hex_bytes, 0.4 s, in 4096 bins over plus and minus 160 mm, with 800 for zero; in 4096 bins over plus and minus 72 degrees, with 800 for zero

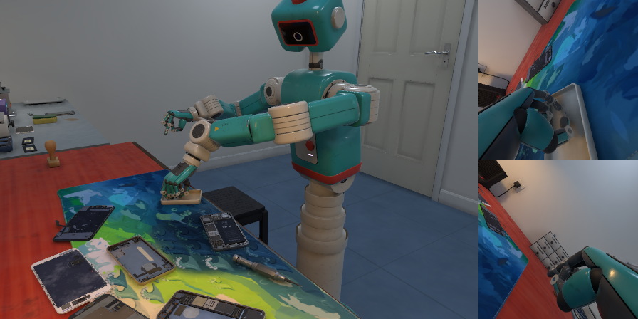R -206 244 985, -55 74 -38, -61 -67 -42, 0, tips 14 29 53, 12 32 82, 4 29 49, -6 27 43, -15 25 40. L -149 351 772, 0 100 0, 85 0 53, 4, tips 12 -21 72, 12 -41 73, 5 -29 45, -6 -27 39, -14 -27 36. Camera 1108, 0 31 95, 100 1 0

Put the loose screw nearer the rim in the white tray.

800800800800800800FFF8008008008008008008008008008008008008008008008008017D5800800800E218008008008008008007F380981F8008128207FE810829
